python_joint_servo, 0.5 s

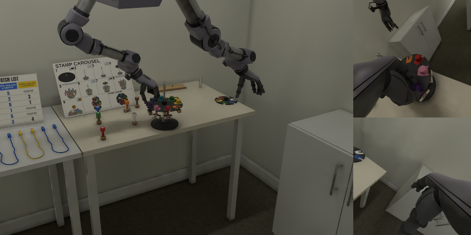R joints 33 -16 36 152 35 -158, 604 17 991, 0 0 -100, 100 0 0, 96, tips 15 -12 123, 26 105 124, 5 106 125, -16 106 122, -40 102 103. L joints -39 10 106 35 -35 -44, 200 269 939, 1 1 -100, -87 49 0, 18, tips 15 -29 125, 22 -61 125, 5 -63 126, -12 -42 58, -28 -39 52. Torso joints 769. Base. Camera -531 -1271 1608, 46 79 -41, 87 -50 1
right.servo_j([0.578, -0.276, 0.628, 2.650, 0.615, -2.749])
right.gripper.move(0.096)
right.move_thumb(0.015, -0.012, 0.123)
right.move_index(0.026, 0.105, 0.124)
right.move_middle(0.005, 0.106, 0.125)
right.move_ring(-0.016, 0.106, 0.122)
right.move_little(-0.040, 0.102, 0.103)
left.servo_j([-0.680, 0.178, 1.848, 0.614, -0.613, -0.771])
left.gripper.move(0.018)
left.move_thumb(0.015, -0.029, 0.125)
left.move_index(0.022, -0.061, 0.125)
left.move_middle(0.005, -0.063, 0.126)
left.move_ring(-0.012, -0.042, 0.058)
left.move_little(-0.028, -0.039, 0.052)
torso.move(0.769)
base.move(0.000, 0.000, 0.000)

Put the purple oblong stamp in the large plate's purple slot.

right.servo_j([0.579, -0.276, 0.627, 2.651, 0.615, -2.749])
left.servo_j([-0.659, 0.171, 1.821, 0.618, -0.611, -0.785])
left.gripper.move(0.020)
left.move_thumb(0.015, -0.028, 0.125)
left.move_index(0.022, -0.062, 0.125)
left.move_middle(0.005, -0.064, 0.126)
left.move_ring(-0.012, -0.042, 0.059)
